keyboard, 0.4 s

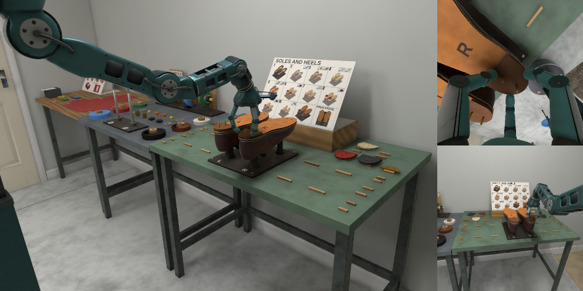R 86 384 1167, 0 100 -1, -62 -1 -79, 56, tips 0 -35 152, 31 18 152, -32 19 152. Base. Camera 553, -2 35 94, 100 6 0

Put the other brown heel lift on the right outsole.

> z6 thumb 0 -16 2 index 17 10 3 middle -16 9 4
